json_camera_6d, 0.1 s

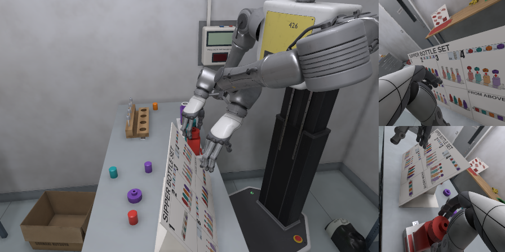R 20 23 1037, -1 85 52, -63 40 -66, 60, tips 12 13 134, 26 88 135, 7 89 135, -11 43 71. L 89 98 791, 0 86 51, 68 -37 63, 104, tips 9 10 133, 25 -112 135, 6 -113 135, -11 -113 131. Base. Camera 696, 1 -86 -51
{"right": {"position": [0.020, 0.023, 1.037], "rotation": [0.774, 0.335, -0.537, -0.633, 0.398, -0.664], "gripper": 0.060, "thumb": [0.012, 0.013, 0.134], "index": [0.026, 0.088, 0.135], "middle": [0.007, 0.089, 0.135], "ring": [-0.011, 0.043, 0.071]}, "left": {"position": [0.089, 0.098, 0.791], "rotation": [-0.735, -0.349, 0.581, 0.678, -0.374, 0.633], "gripper": 0.104, "thumb": [0.009, 0.010, 0.133], "index": [0.025, -0.112, 0.135], "middle": [0.006, -0.113, 0.135], "ring": [-0.011, -0.113, 0.131]}, "base": [0.000, 0.000, 0.000]}

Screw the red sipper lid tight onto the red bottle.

{"right": {"position": [0.019, 0.022, 1.038], "rotation": [0.957, 0.154, -0.244, -0.288, 0.488, -0.824], "gripper": 0.060, "thumb": [0.012, 0.014, 0.134], "index": [0.026, 0.088, 0.135], "middle": [0.007, 0.089, 0.135], "ring": [-0.011, 0.043, 0.071]}, "left": {"position": [0.088, 0.098, 0.791], "rotation": [-0.735, -0.348, 0.582, 0.678, -0.374, 0.633], "gripper": 0.104, "thumb": [0.009, 0.010, 0.133], "index": [0.025, -0.112, 0.135], "middle": [0.006, -0.113, 0.135], "ring": [-0.011, -0.113, 0.131]}, "base": [0.000, 0.000, 0.000]}
